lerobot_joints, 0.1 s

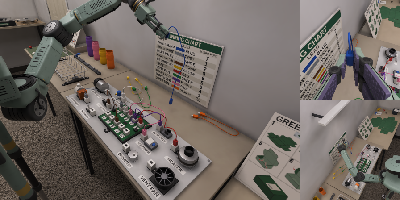R joints -46 121 72 70 36 69 32, 815 -146 1260, 31 -75 -58, -93 -38 0, 12. Torso joints 618. Base. Camera 216 -709 1450, 56 60 -57, 74 -67 3
{"j1.pos": -46.0, "j2.pos": 121.2, "j3.pos": 71.6, "j4.pos": 69.6, "j5.pos": 35.7, "j6.pos": 68.7, "j7.pos": 32.0, "grip.pos": 10, "t1.pos": 618.4, "forward.pos": 0.0, "left.pos": 0.0, "turn_left.pos": 0.0}

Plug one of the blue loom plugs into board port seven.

{"j1.pos": -46.4, "j2.pos": 121.2, "j3.pos": 70.9, "j4.pos": 67.3, "j5.pos": 32.9, "j6.pos": 69.4, "j7.pos": 34.6, "grip.pos": 0, "t1.pos": 618.4, "forward.pos": 0.1, "left.pos": 0.0, "turn_left.pos": 0.0}
